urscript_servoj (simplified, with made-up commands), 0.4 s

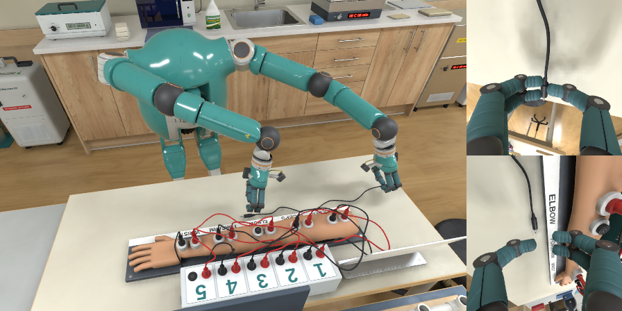R joints 121 1 -105 41 102 -81 74, 569 92 68, 18 -27 -95, 96 -16 23, 22, tips 0 -20 130, 12 19 131, -12 19 131. L joints 67 67 -35 52 63 -74 -9, 619 579 34, 24 20 -95, -97 14 -22, 5, tips 0 12 129, 12 -9 131, -12 -11 131. Torso joints 425. Base. Camera 1084 -121 780, -71 22 -67, 31 95 -1
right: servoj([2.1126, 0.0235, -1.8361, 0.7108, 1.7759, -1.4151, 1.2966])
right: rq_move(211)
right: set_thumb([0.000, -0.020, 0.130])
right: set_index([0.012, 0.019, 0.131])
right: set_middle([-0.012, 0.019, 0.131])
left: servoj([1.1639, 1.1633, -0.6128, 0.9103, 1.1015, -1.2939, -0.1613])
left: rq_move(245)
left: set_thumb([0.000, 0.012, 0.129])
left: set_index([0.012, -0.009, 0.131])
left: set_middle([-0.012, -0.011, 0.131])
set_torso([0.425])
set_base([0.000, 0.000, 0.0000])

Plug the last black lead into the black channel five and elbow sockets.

right: servoj([2.1117, 0.0189, -1.8355, 0.7057, 1.7739, -1.4132, 1.2884])
right: set_middle([-0.012, 0.020, 0.131])
left: servoj([0.7962, 1.4806, -0.4699, 1.4728, 1.2402, -1.3167, 0.1985])
left: rq_move(255)
left: set_thumb([0.000, -0.001, 0.120])
left: set_index([0.012, 0.003, 0.123])
left: set_middle([-0.012, 0.003, 0.123])
set_base([0.000, 0.000, -0.0003])
